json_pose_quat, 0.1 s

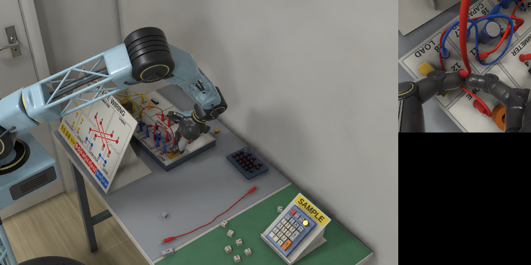R 665 -50 55, -26 45 -85, 70 69 16, 4, tips 0 -16 158, 30 109 169, 0 12 160, -30 110 168. Base. Camera -204 -1207 1358, 49 58 -65, 76 -64 1
{"arm": {"position": [0.665, -0.050, 0.055], "rotation": [0.210, -0.353, -0.896, -0.169], "gripper": 0.004, "thumb": [0.000, -0.016, 0.158], "index": [0.030, 0.109, 0.169], "middle": [0.000, 0.012, 0.160], "ring": [-0.030, 0.110, 0.168]}, "base": [0.000, 0.000, 0.000]}

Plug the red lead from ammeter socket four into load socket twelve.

{"arm": {"position": [0.664, -0.049, 0.042], "rotation": [0.208, -0.353, -0.896, -0.170], "gripper": 0.000, "thumb": [0.000, 0.004, 0.144], "index": [0.030, 0.101, 0.174], "middle": [0.000, -0.018, 0.138], "ring": [-0.030, 0.102, 0.173]}}
